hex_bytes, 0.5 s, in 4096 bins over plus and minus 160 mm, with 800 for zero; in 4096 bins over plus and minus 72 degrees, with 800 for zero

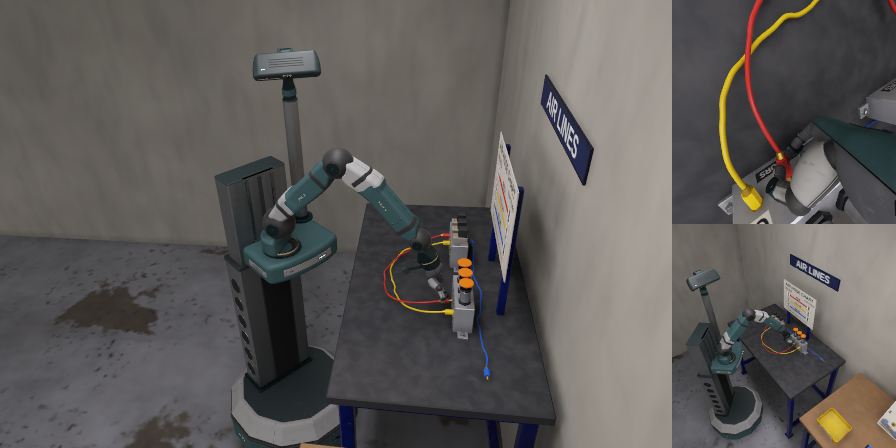R 309 1141 1304, 40 59 -70, 17 70 69, 3, tips 21 34 106, 18 58 107, 6 45 63. Base. Camera 1190, -3 53 85, 100 5 0

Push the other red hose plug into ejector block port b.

8617FF7C5800803805FFF800800800800800800800800800800800800
